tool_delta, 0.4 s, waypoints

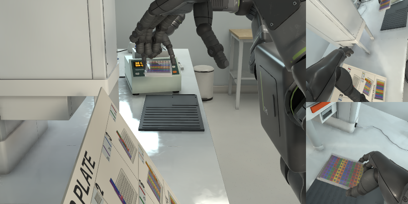R 15 251 1188, 11 93 -35, -98 15 9, 57, tips 15 -3 125, 15 93 126, 6 45 62, -10 43 56, -22 42 51. L 48 115 569, -1 100 1, 66 1 -75, 96, tips 15 30 113, 21 -123 112, 4 -123 114, -12 -124 110, -29 -120 89. Base. Camera 1280, 0 31 95, 100 1 0

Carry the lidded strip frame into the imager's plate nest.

R553557356501511501485t501534500i502468498m500500500r500499500l501500500 L499499500500500500500t500500499i500499500m500500500r500500500l501499500 B500500500
